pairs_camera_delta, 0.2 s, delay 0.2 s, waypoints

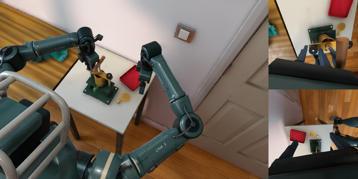R 48 -38 1030, -7 50 86, -27 82 -50, 110. L -217 -115 1120, -9 49 87, 65 69 -32, 38. Base. Camera 1138, 9 -49 -87

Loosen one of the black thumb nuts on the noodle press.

R: position x=+0 y=-1 z=+0 | L: position x=+0 y=+0 z=+0 rotation rx=-4.3 ry=+24.7 rz=+43.6 | base forward=+0 left=+0 turn_left=+0.0
